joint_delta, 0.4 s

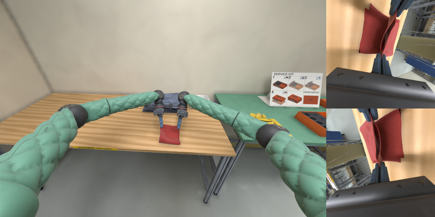R joints 70 26 -75 77 103 -105 -34, 801 -68 875, -55 16 -82, 83 0 -56, 3. L joints 78 25 -89 74 112 -98 -37, 811 48 876, -55 -15 -82, -83 0 56, 3. Torso joints 676. Base. Head 3 33. Camera 156 4 1454, 83 4 -55, 5 -100 0

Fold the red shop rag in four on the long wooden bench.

R530453408368608471442499 L473441493362555415453498 T501 B500500500
